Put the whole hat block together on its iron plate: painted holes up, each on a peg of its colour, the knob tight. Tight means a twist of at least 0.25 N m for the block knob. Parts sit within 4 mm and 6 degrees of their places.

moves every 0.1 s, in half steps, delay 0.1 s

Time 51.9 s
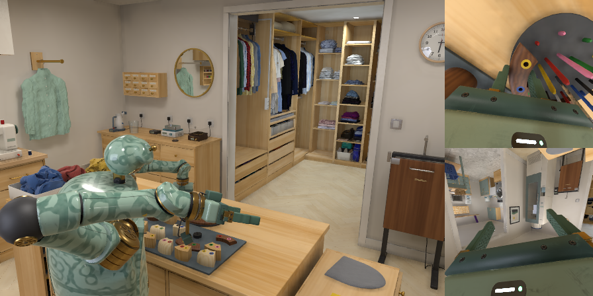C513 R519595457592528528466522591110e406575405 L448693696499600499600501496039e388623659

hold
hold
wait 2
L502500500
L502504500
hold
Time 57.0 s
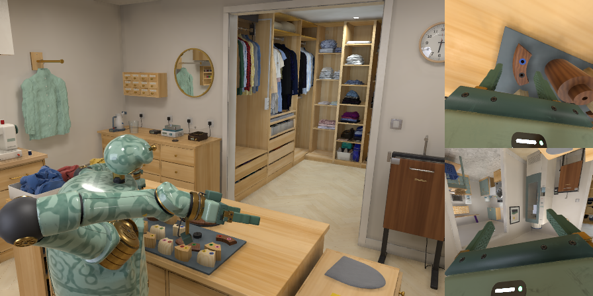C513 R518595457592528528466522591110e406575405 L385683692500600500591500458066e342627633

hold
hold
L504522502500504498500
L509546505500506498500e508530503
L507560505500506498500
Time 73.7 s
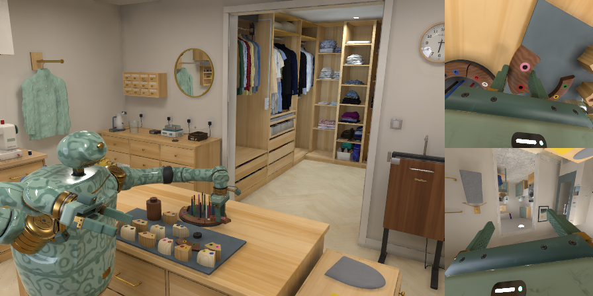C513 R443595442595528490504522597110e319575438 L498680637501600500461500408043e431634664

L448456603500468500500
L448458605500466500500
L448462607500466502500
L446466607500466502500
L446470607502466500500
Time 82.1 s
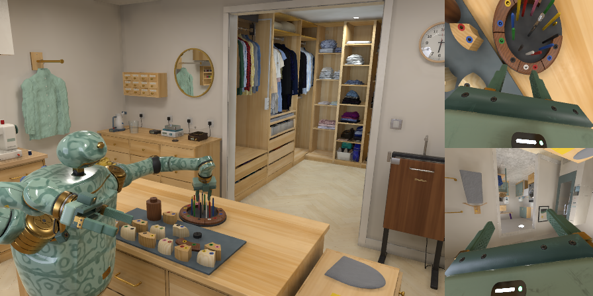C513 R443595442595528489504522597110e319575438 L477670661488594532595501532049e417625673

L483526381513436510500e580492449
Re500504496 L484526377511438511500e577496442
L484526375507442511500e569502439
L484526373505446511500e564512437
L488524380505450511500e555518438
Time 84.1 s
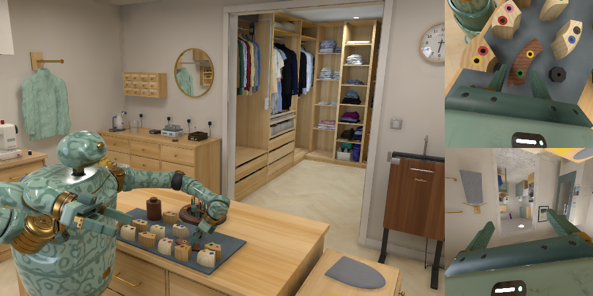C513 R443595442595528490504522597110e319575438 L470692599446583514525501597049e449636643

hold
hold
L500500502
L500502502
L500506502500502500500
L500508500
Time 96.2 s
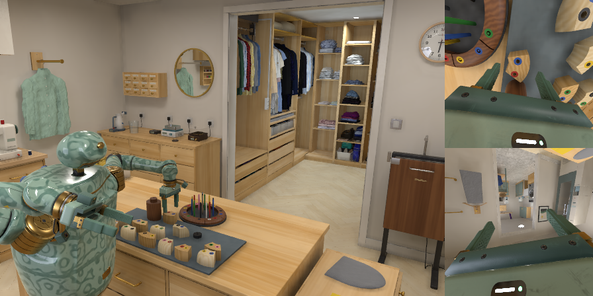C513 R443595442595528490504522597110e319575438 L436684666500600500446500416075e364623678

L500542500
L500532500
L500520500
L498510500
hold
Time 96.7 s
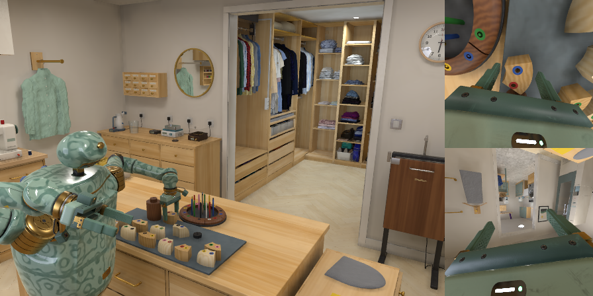C513 R443595442595528490504522597110e319575438 L436694666500600500445500416075e366624679

hold
hold
L500498500500500500463
hold
L500500500
hold
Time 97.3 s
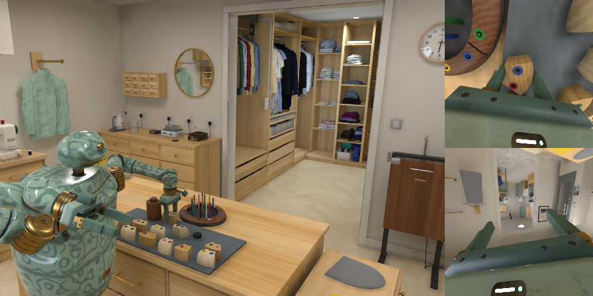C513 R443595442595528490504522597110e319575438 L436694666500600500445500416050e366624678

hold
hold
L506474501500494500500e502504500
L516446504500486500500e510500501
L539426512500464500500e529492507
L562416521500442502500e561494511
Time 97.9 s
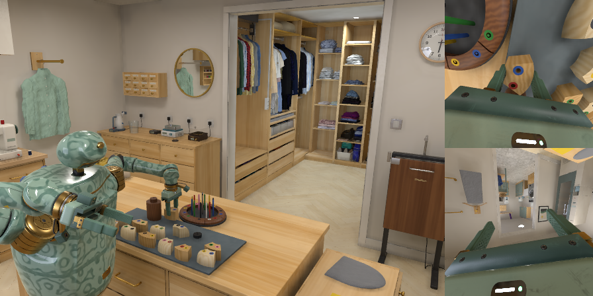C513 R443595442595528490504522597110e319575438 L438687667500600500453500412050e366624679

L579416527500430502500
L585424528500426500500
L585432528500424498500
L583440528502424500500
L584448526502424500500
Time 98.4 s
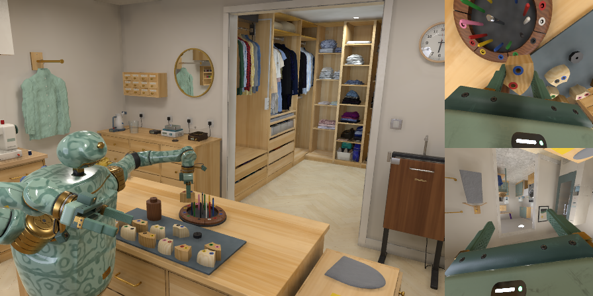C513 R443595442595528490504522597110e319575438 L460666674500600499519499402049e386622681

L586458526502424500500
L585472528502424498500
L581488527504424498500
L570518526504434500500e565492477
L556544520502448500500
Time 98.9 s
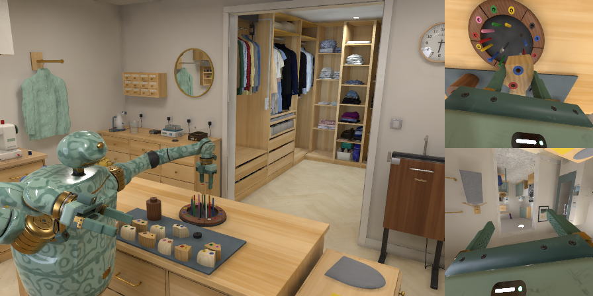C513 R443595442595528490504522597110e319575438 L483659681499600500579501439049e411619676

L533548512502470498500
L513544506502488498500
L502526504
L500508502
hold
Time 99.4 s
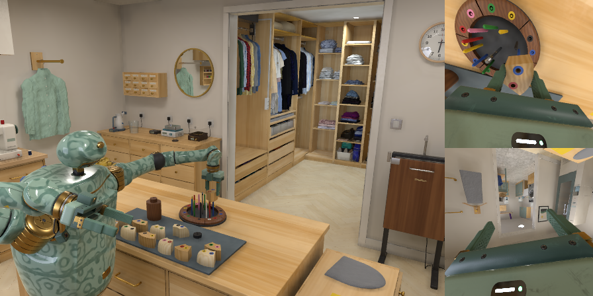C513 R443595442595528490504522597110e319575438 L489669683499600500589501455049e418620673

hold
L498500500
L500502500
L500506500502498498500
L500508498
L500506498
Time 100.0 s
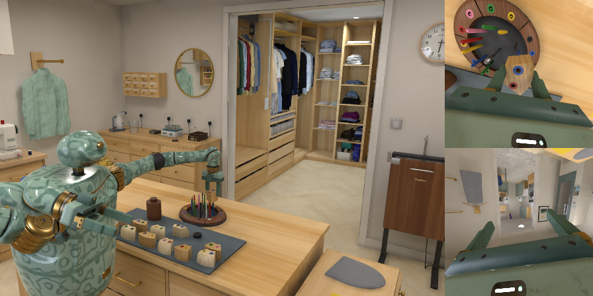C513 R443595442595528490504522597110e319575438 L489670683500600501590501456049e418620673

L500506500
L500508500
L498508500
L498506500
L500508502
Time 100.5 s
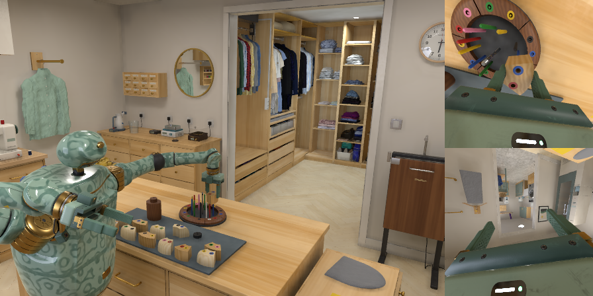C513 R443595442595528490504522597110e319575438 L489673683500600501590501456049e418621673

L500508500
L500504500
hold
hold
L500508500
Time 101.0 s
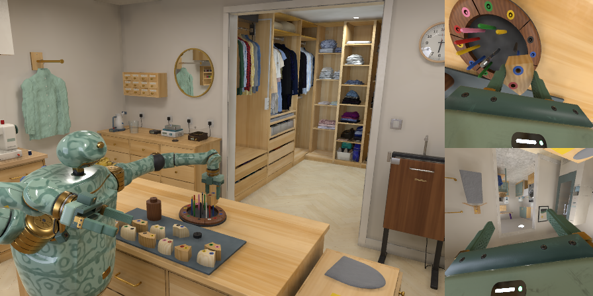C513 R443595442595528490504522597110e319575438 L489674683500600501590501456049e417621673

L500520500
L500538500
L500552500
L500554502
L498550502
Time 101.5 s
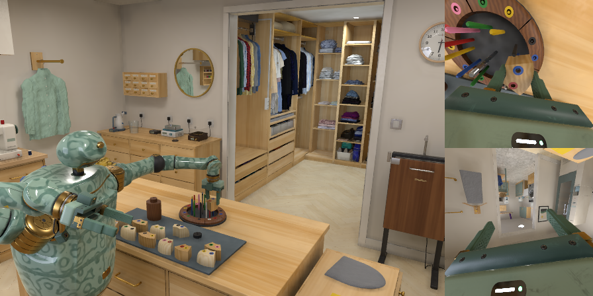C513 R443595442595528490504522597110e319575438 L489684683499600501590501456049e418623673

L498540502
L500528500
L502522498
L504520498
L504514498
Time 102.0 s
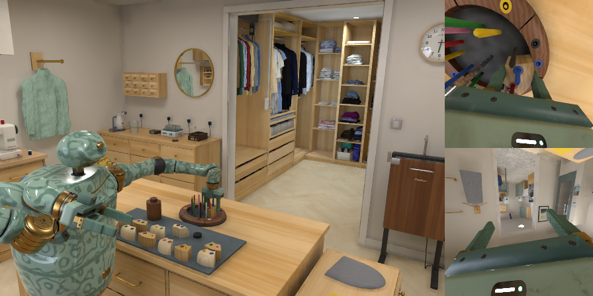C513 R443595442595528490504522597110e319575438 L489693683500600501590501456049e418626672

L504508500500500498514
L504504500
hold
hold
hold
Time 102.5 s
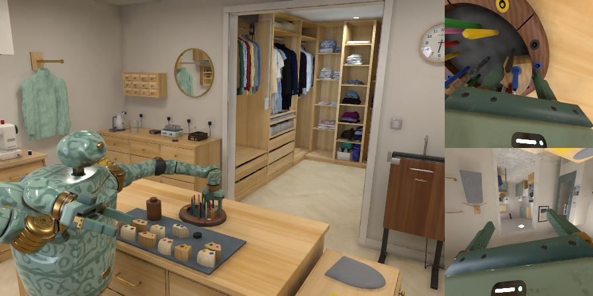C513 R443595442595528490504522597110e319575438 L490695683500600501590500456063e419627672

hold
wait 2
L498494500
L498468500
L500440500
L498410500
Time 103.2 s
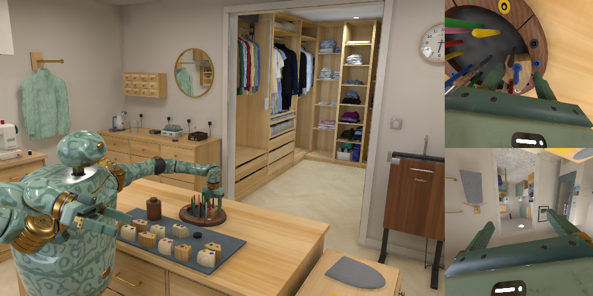C513 R443595442595528490504522597110e319575438 L490690683500600501590500456063e419626672

L497396494500504502510
L489420456500520502500
L479458415500536500500
L474484392500546500500
L471498384500552502500
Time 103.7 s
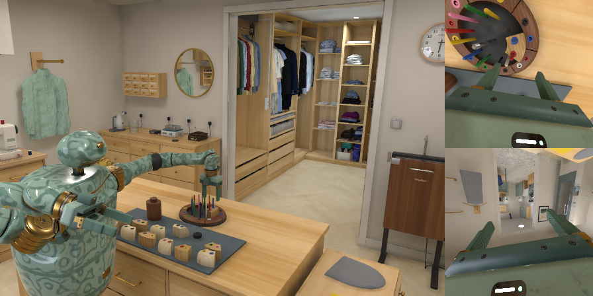C513 R443595442595528490504522597110e319575438 L487671671501600501580500440073e415621674

L469508382500554502500
L469512380498554502500
L470512378498552502500
L472514378498552502500e527498489
L471516380498554502500
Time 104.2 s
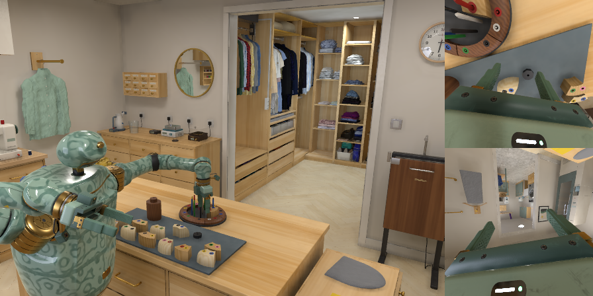C513 R443595442595528489504522597110e319575438 L479673639501600501542501409073e414622674

L469516380498554502500
L468518378500552502500
L469516380500552500500
L469518380498554502500
L469518384498552502500
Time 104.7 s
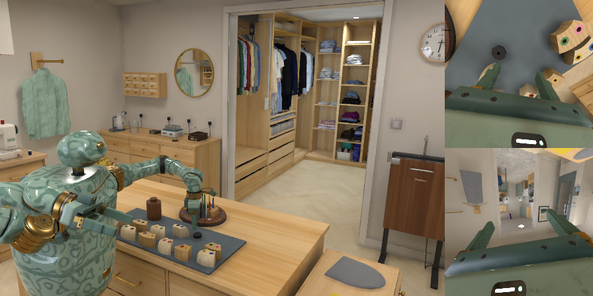C513 R443595442595528489504522597110e319575438 L471678607501600501493501400073e427623667

L472518394498546502500
L476516409498540502500
L482512431498530500500
L485508454498520500500
L491504475500510500500
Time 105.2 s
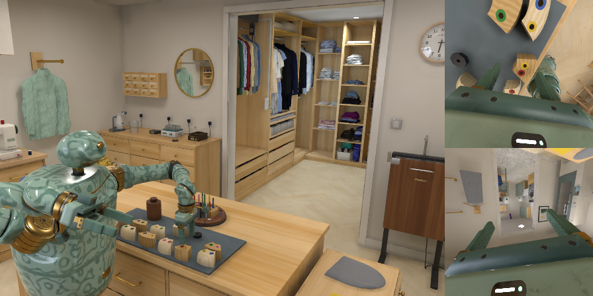C513 R443595442595528489504522597110e319575438 L464682583501600500458501409073e443626653

L497500492500504500500
hold
hold
L498520498
L499540494498500502500
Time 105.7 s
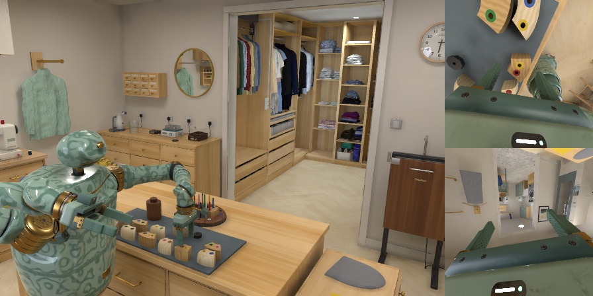C513 R443595442595528490504522597110e319575438 L464682581501600500455500411073e445626651

L498548496e500518496
L500548498
L500536500
L498522500
L498510500
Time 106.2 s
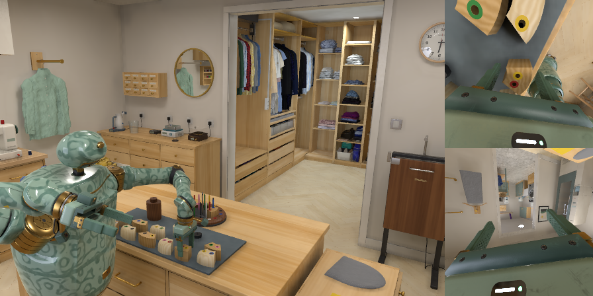C513 R443595442595528490504522597110e319575438 L463694580500600499455499411073e445631650

hold
hold
hold
L500500500500500500464
hold
hold
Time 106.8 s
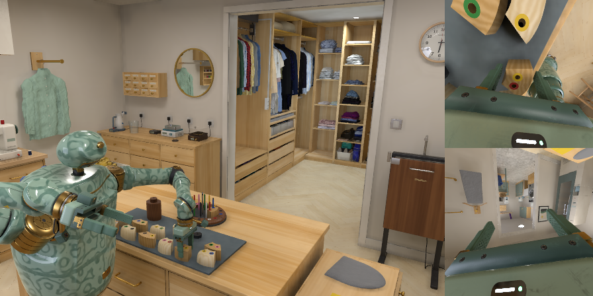C513 R443595442595528490504522597110e319575438 L463695580500600499455499411051e445632650

hold
hold
hold
L500472500
L499446506500502500500
L497436540500514500500
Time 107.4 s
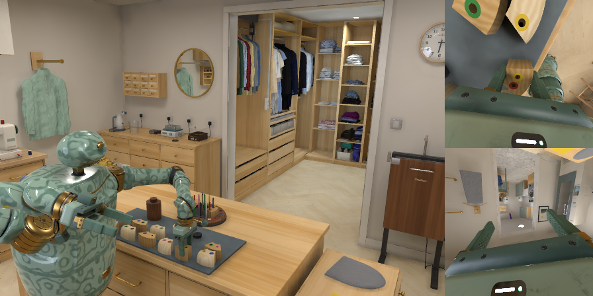C513 R443595442595528490504522597110e319575438 L464693580500600499455499411048e445631650

L497436580502526500500
L494442606500534500500
L495450618500540502500
L496456622502542502500
L496460624502542500500
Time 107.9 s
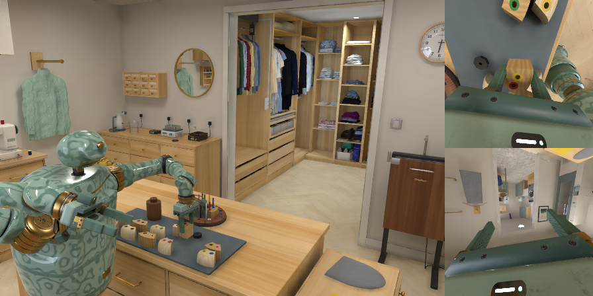C513 R443595442595528490504522597110e319575438 L463677601500600499434499425048e429621666

L494466624502542500500
L494468626502542500500
L495470628502544500500
L496472626502544502500
L496474626502544502500
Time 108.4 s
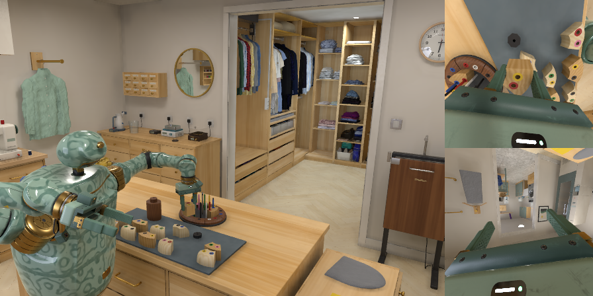C513 R443595442595528490504522597110e319575438 L462667635500600498410500457048e404620678

L495476628502544500500
L493482632502544500500
L493486632502544500500e471502505
L495492630502544500500e484504502
L495498628502544500500
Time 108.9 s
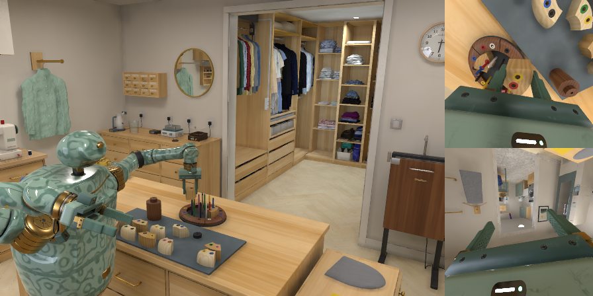C513 R443595442595528490504522597110e319575438 L461661669499600498400499497048e391621680

L495512616504538500500
L495524596504532500500
L497532562502522500500
L498534534502512500500
L500522514
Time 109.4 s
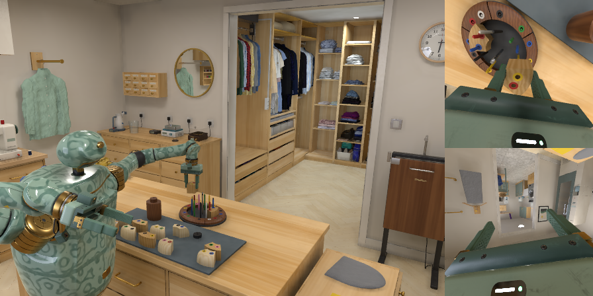C513 R443595442595528490504522597110e319575438 L461665696499600498404499529048e391620680

hold
hold
L498500500
hold
L498502500
L498504500500498498500
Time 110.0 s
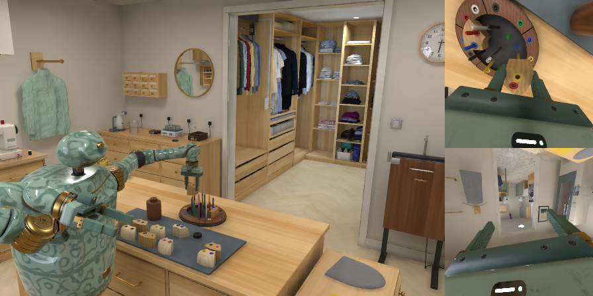C513 R443595442595528490504522597110e319575438 L461668698499600499405499531048e391620680

L498506500
L498506500
L500506500
L500506500
L500508500
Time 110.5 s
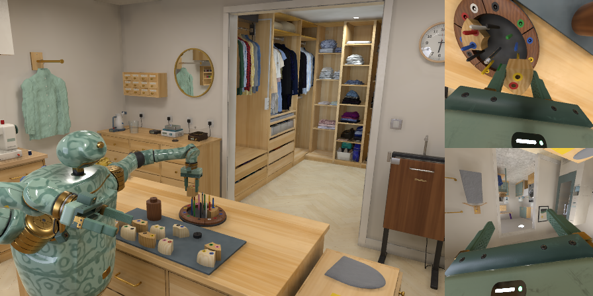C513 R443595442595528490504522597110e319575438 L460670698500600499405500530048e390620680

L498508500
L498508500
L500508500
L500508500
L500506500
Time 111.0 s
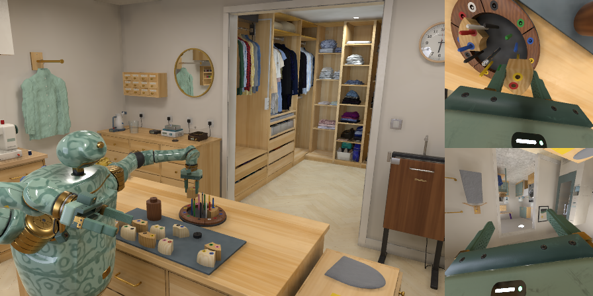C513 R443595442595528490504522597110e319575438 L460673698500600499405500530048e390621680

hold
L498500500
hold
hold
L500510500
L500524500
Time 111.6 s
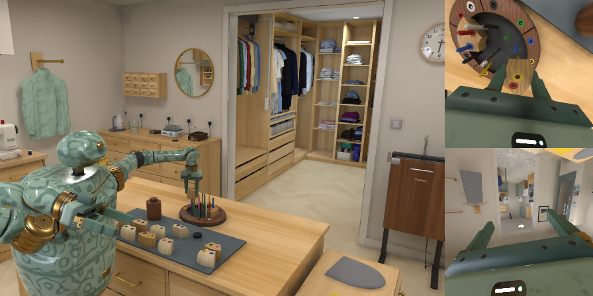C513 R443595442595528490504522597110e319575438 L460674698500600499405500530048e390621680

L500540500
L500552500
L500554498
L502548498e504510500
L502538498
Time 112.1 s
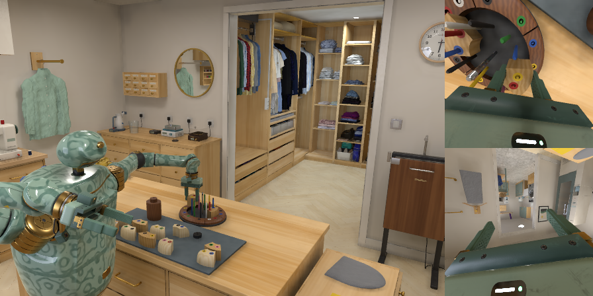C513 R443595442595528490504522597110e319575438 L460685698499600499405500530048e391621680

L500528500
L496522502
L494518501
L496512502
L498510500500500500514
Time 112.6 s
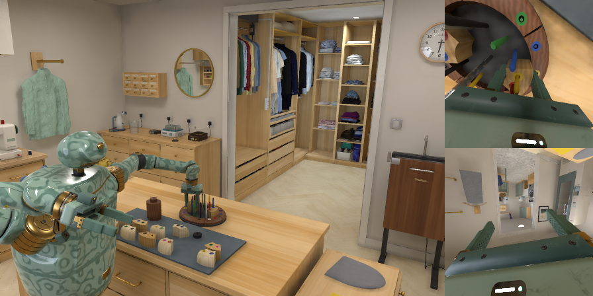C513 R443595442595528490504522597110e319575439 L460694698500600499405500530048e392623680

hold
hold
hold
hold
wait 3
L500492500
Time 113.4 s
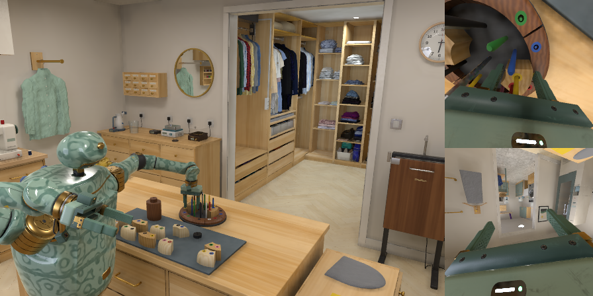C513 R443595442595528490504522597110e319575439 L460695698500600499405500530062e392623680

L500464500
L498430500
L498394500
L500376496500498502500e498492502
L510394467500490502500e508500501
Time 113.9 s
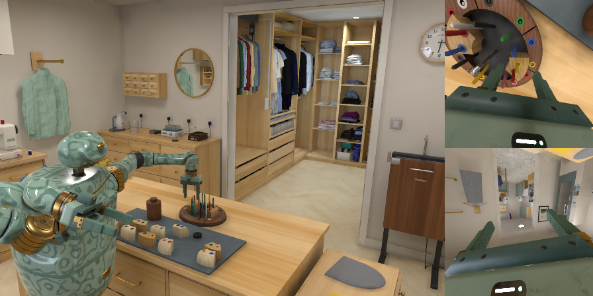C513 R443595442595528489504523597110e319575439 L460677698500600499405500530062e389621680

L520424432500482500492e514498498
L527460404500474500500
L531486387500470502500
L532502379498468502500
L532510381498468500500
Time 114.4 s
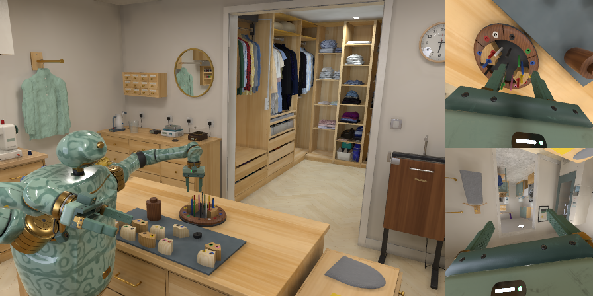C513 R443595442595528489504522597110e319575438 L466663676500600500400500509054e393620680

L532514381498468500500
L532518379498468500500
L532520381498468500500
L532522379498468500500
L532524381500468500500
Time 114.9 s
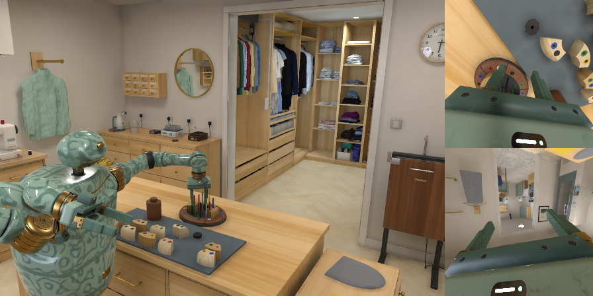C513 R443595442595528489504522597110e319575438 L474668644500600500402500479054e408620677

L532526381500468500500e578500465
L532528381498468500500e582502455
L531528383498468498500e583510447
L531530383498468498500e579516443
L531530385498470500500
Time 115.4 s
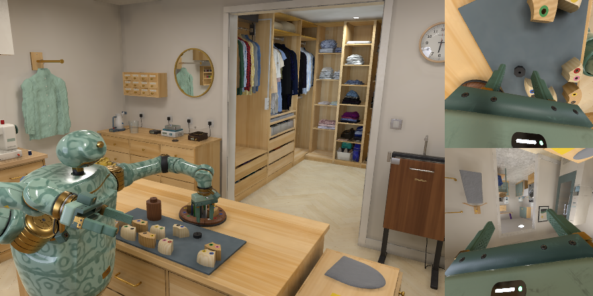C513 R443595442595528490504522597110e319575437 L483675612500600500413500451054e430621666

L526528396498472500500
L522524412498476498500
L516520431500482498500
L511514453500488500500
L507508475498494500500
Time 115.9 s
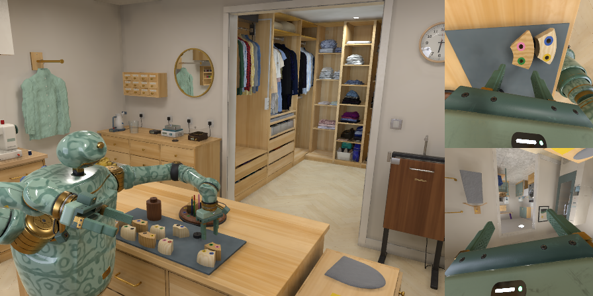C513 R443595442595528489504522597110e319575438 L489682589500600501426500433054e446626649

hold
L498500500
hold
L500502500
L500514500500498500500
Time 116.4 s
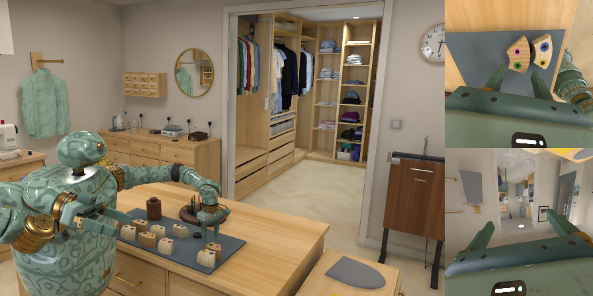C513 R443595442595528490504522597110e319575438 L489683587500600500427500432054e448627647

L500526500
L500524500
L500518500
L500510500
hold
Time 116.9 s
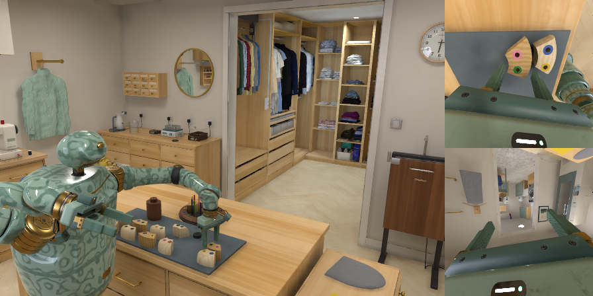C513 R443595442595528490504522597110e319575438 L489688587500600500428500431054e448629646

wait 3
L498504502
L498508502502500498500
L500508500
L500506500500500500500
L500508500
